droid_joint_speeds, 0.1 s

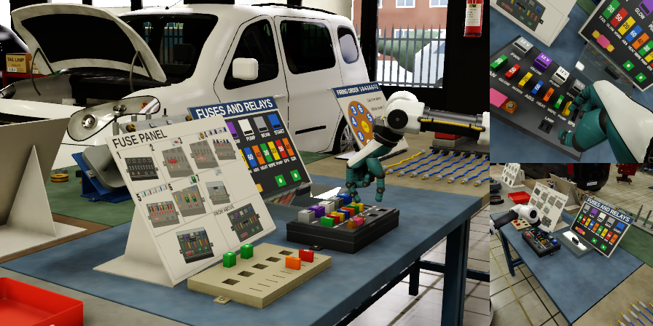R joints 15 58 76 48 -71 17, 429 -631 82, -16 9 -98, 86 -47 -18, 23, tips 15 19 124, 15 72 125, 7 43 74, -10 40 66, -21 39 60. Torso joints 398. Base. Camera 590 918 457, 8 -98 -19, -100 -8 1

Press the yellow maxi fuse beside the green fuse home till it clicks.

[-0.02, 0.04, 0.07, 0.02, -0.03, 0.05, 0.72, 0.000, 0.000, 0.000, 0.000, 0.000, 0.000, 0.000, 0.000, 0.000, 0.000, 0.000, 0.000, 0.000, 0.000, 0.000, 0.001, 0.000, 0.000, 0.00]
